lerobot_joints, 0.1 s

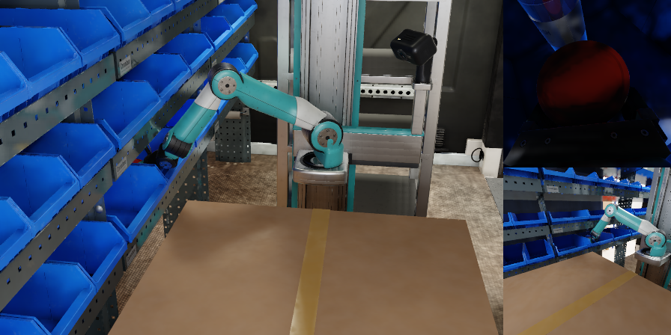R joints 69 53 97 36 -13 -142, 298 -707 608, -32 -76 -57, -92 39 0, 82. Torso joints 372. Camera 2025 8 1454, -90 -17 -41, -18 98 -1
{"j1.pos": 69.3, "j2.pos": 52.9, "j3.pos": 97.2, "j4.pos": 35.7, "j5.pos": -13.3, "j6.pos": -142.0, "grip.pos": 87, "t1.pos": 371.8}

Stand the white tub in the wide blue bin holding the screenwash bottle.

{"j1.pos": 69.3, "j2.pos": 52.9, "j3.pos": 97.2, "j4.pos": 35.7, "j5.pos": -13.3, "j6.pos": -142.0, "grip.pos": 100, "t1.pos": 371.8}
